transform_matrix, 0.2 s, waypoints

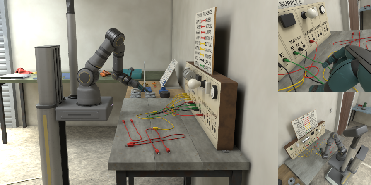R 387 138 156, 84 16 -53, 18 -98 0, 29, tips 12 11 104, 13 67 106, 5 37 62. Base. Camera 371 -1568 499, -2 98 -21, 100 1 0
matrix: 0.519 0.182 0.835 0.387 0.094 -0.983 0.156 0.138 0.849 -0.002 -0.528 0.156; gripper: 0.029; thumb: 0.012 0.011 0.104; index: 0.013 0.067 0.106; middle: 0.005 0.037 0.062
base: 0.000 0.000 0.000

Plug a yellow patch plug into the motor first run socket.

matrix: 0.519 0.182 0.835 0.387 0.096 -0.983 0.154 0.138 0.849 0.000 -0.528 0.156
base: 0.000 -0.013 0.000
